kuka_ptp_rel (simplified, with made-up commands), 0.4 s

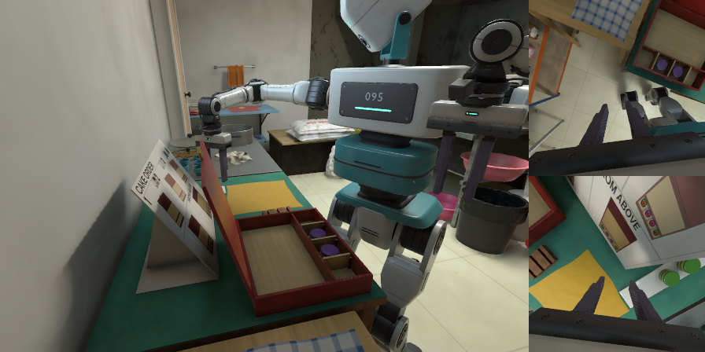R joints 110 89 -115 109 89 -86 2, 360 -464 885, 0 1 -100, 31 -95 -1, 57. L joints 100 66 -69 139 -64 106 -102, 270 240 1029, 0 0 -100, 0 -100 0, 40. Torso joints 342. Base. Camera 854 331 1260, -63 -68 -38, -73 69 -2

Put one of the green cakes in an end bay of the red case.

R: PTP_REL {A1 -2.18, A2 -5.54, A3 -1.54, A4 -24.41, A5 3.94, A6 3.69, A7 -19.50}
L: PTP_REL {A1 -0.68, A2 0.34, A3 -0.40, A4 0.51, A5 -0.90, A6 -0.55, A7 -0.16}
SET_torso({t1 5.0})
